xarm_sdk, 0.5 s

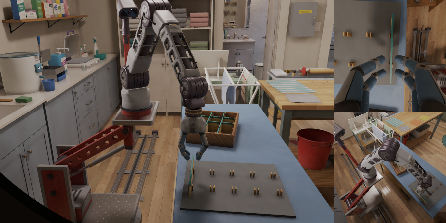R 551 -520 108, -1 -10 -99, -100 1 0, 20, tips 18 -18 147, 18 18 147, -18 18 147, -18 -18 147. Base. Camera 537 -1489 620, -8 94 -33, 100 7 -2
arm.set_servo_cartesian([551.1, -520.5, 108.4, 179.8, -5.9, -90.8])
arm.set_gripper_position(134)
arm.move_thumb(18.4, -17.9, 146.7)
arm.move_index(18.4, 18.0, 146.8)
arm.move_middle(-18.4, 18.1, 146.9)
arm.move_ring(-18.4, -17.9, 146.7)
base.move(0.0, 0.0, 0.0)

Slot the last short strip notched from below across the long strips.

arm.set_servo_cartesian([546.8, -541.7, 108.3, 179.6, -6.4, -93.9])
arm.set_gripper_position(138)
arm.move_thumb(18.4, -18.7, 146.7)
arm.move_index(18.4, 19.1, 146.6)
arm.move_middle(-18.4, 18.0, 147.0)
arm.move_ring(-18.4, -17.2, 146.6)
base.move(0.0, 0.2, 0.0)
